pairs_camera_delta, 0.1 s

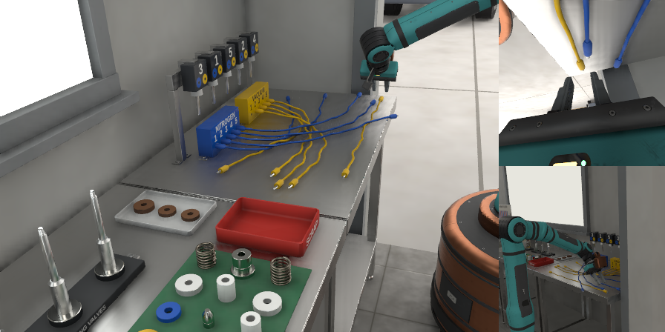R 441 -264 1606, 29 41 86, -92 -13 37, 30. Camera 1349, -6 -90 -44

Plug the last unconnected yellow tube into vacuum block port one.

position x=+1 y=+1 z=+4 rotation rx=+0.0 ry=-0.2 rz=-0.2
